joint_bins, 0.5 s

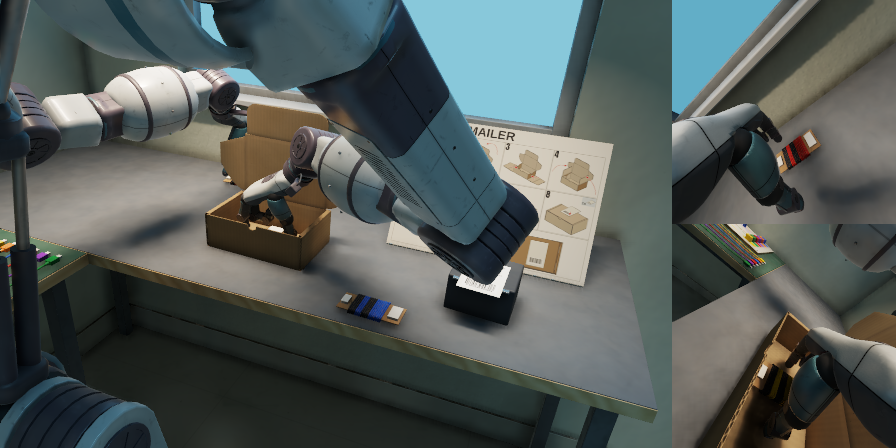R joints 45 28 -61 90 64 -54 -42, 604 32 23, 13 0 -99, 10 99 1, 66, tips 21 -3 153, 22 112 156, 9 54 91. L joints 48 22 -36 69 15 -64 25, 855 233 81, 1 15 -99, -100 -1 -1, 65, tips 21 0 153, 21 -116 155, 9 -55 93. Torso joints 568. Base. Camera -349 -413 575, 86 26 -44, 31 -95 5

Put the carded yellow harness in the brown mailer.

138 135 134 151 129 110 146 141 128 119 126 127 137 126 128 129 132 128 128 128 129 128 128 128 140 128 128 128 128 128 128 128 128 128 128 128 128 128
